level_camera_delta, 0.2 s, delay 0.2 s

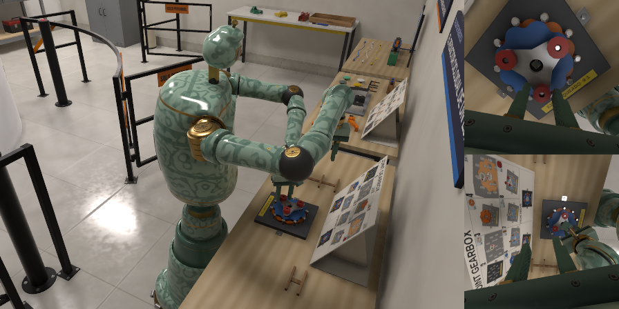R 334 624 972, 1 100 0, -99 1 15, 36. L 240 895 1084, 0 100 0, -99 0 -14, 36. Base. Camera 968, 2 54 84, 100 -4 0

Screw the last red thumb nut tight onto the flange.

R500500500 L500500500500394500500 B500500500
